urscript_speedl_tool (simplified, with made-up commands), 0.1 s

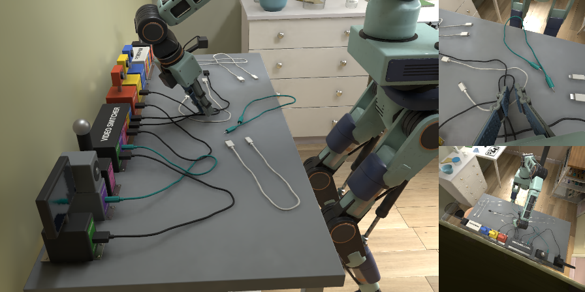R -50 476 996, 37 87 32, 66 0 -75, 16. Base. Camera 1313, -1 51 86, 100 2 0

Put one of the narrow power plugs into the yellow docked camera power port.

speedl(in_tool([0.058, -0.067, -0.088, 0.08, 0.08, -0.25]), a=5)
rq_move(221)
set_base([0.000, 0.000, 0.00])
